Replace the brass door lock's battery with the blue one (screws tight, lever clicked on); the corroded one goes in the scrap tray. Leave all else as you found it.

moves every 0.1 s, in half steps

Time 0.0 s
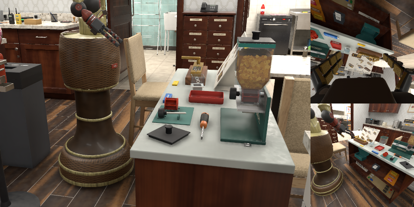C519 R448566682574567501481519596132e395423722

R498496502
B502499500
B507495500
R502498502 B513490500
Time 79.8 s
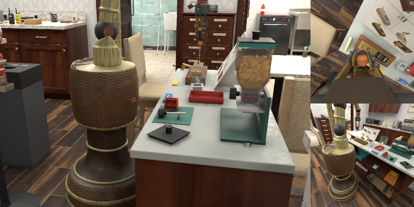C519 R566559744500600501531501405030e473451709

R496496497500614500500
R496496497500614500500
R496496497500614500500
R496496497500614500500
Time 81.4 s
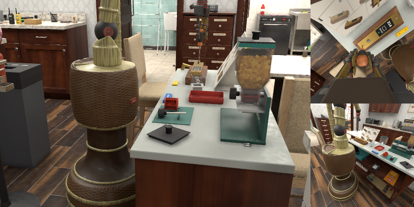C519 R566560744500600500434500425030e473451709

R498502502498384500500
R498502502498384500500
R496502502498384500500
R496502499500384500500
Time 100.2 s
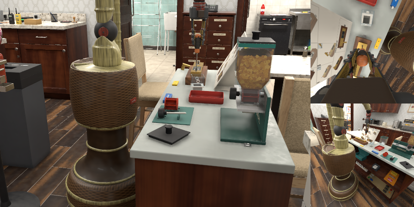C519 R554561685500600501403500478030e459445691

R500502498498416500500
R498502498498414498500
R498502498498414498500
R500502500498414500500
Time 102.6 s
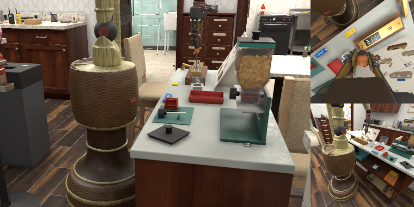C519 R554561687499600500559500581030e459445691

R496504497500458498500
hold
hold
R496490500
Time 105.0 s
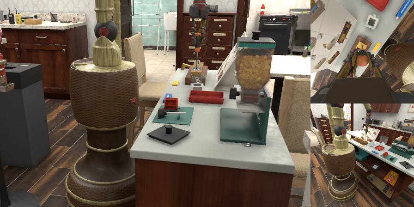C519 R554559685500600500404500473030e458445691

R492496501500614500500
R494496501500614500500
R494496501500606500500
R496496500500566500500
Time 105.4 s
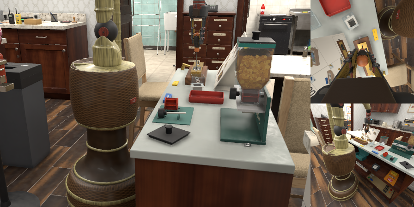C519 R554559685500600500413500550030e458445691

hold
R498496500
hold
R498498500
R496506500
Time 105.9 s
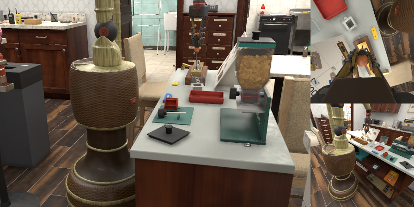C519 R554559685500600500415500553030e458445691

R496512500500494500500
R496508499500454498500
R500502498500410500500
R500502496500390500500
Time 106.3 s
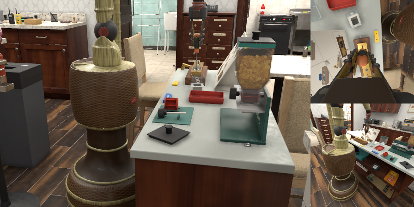C519 R554561685500600500402500521030e458445691

R501502496500384500500
R502502498500384500500
R502502502498384500500
R500502502498384500500
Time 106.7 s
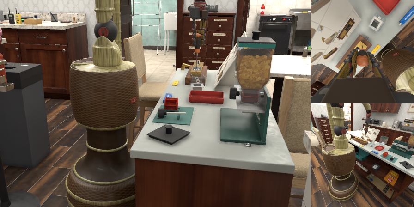C519 R555561685500600500421500439030e459445691

R500502500500386500500
R500502500500386500500
R496502500500384498500
R496502502498384498500
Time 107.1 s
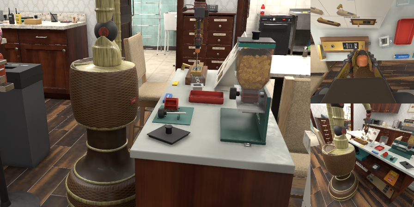C519 R555561686500600501495501400030e460445691

R496502502498386498500
R498502502498386500500
R498502502498384500500
R494500503498384498500
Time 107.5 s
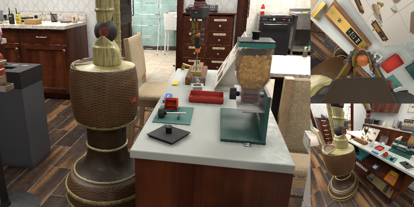C519 R555561687499600501573501431030e460446691

R494500503498384498500
R494500499500384498500
R494500497500384498500
R494500501498386498500
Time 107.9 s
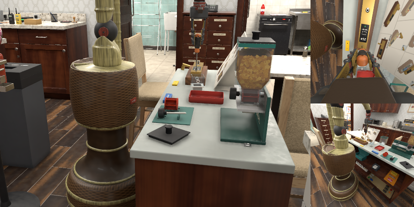C519 R554560687500600501599500511030e459445691

R496500500498386498500
R494500499498384498500
R494500497500392498500
R496500499500432498500
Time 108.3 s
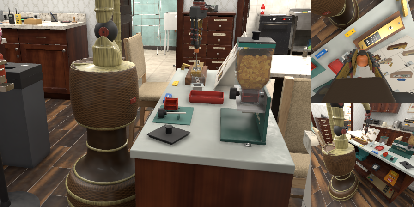C519 R553560687499600500558500581030e459445692

R498500498500476498500
hold
hold
R496492500
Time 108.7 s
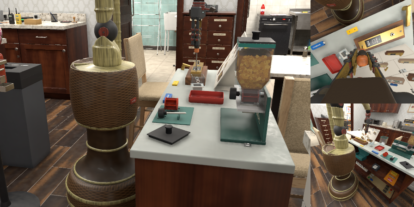C519 R553560687499600500549500587030e459445692

R496484500500508498500
R498484500500548498500
R500490502500590500500
R500494502500608500500
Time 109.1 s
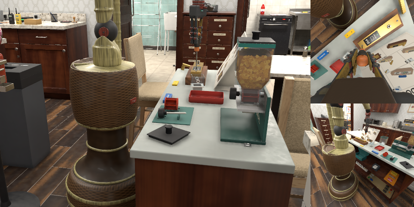C519 R554559687500600500577500564030e457445692

R502496502500612500500
R502496500500614500500
R502496498500614500500
R501496494502614500500
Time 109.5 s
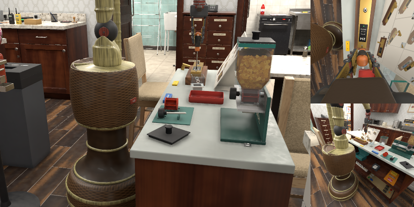C519 R555559687500600500599500484030e458445692

R501496494502614500500
R500496496500612500500
R498496496500612500500
R498496496500614500500
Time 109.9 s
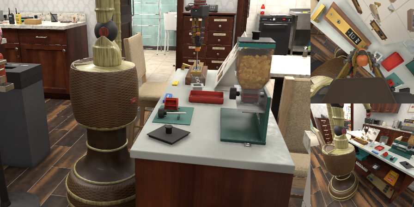C519 R555559686500600500552500415030e459445691

R498496496500614500500
R497498494500614500500
R497498494500614500500
R496496497500614500500
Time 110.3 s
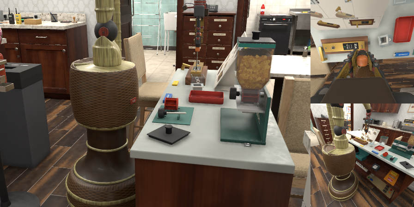C519 R555559685500600500468500405030e459445691

R494494497500614500500
R494496497500614500500
R490496499500614498500
R490496501500612498500
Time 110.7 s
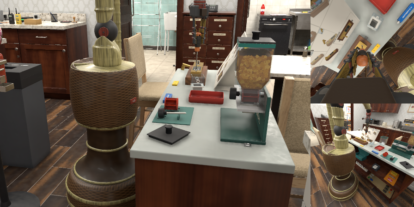C519 R554559685500600500407500463030e458445691

R494496497502612500500
R494496499502614500500
R494498503500606500500
R494506501500566500500
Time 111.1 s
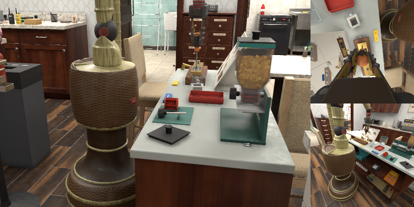C519 R553559685500600500410500544030e457445691

R498512500500516500500
R500510498500456500500
R502502498500408500500
R502502498500388500500
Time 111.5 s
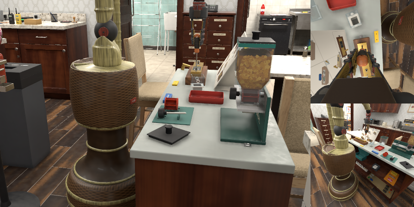C519 R554560685500600500402500521030e459445691

R498502498500386498500
R498502498500386498500
R502502500500384500500
R502502500500384500500
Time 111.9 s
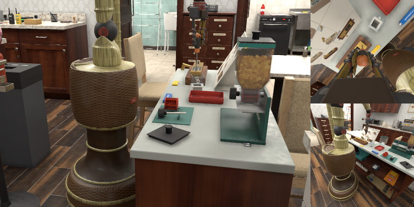C519 R555560685500600500421500439030e459445691

R502502500500384500500
R500502502500384500500
R497500504498386498500
R497500504498386498500
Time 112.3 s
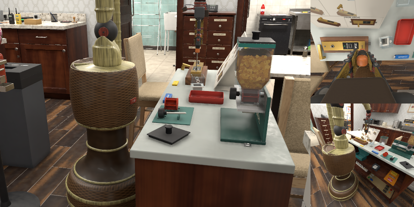C519 R555560686500600500495500400030e459446691

R498500502500384500500
R498500500500384500500
R497500504498384500500
R494500503498384498500
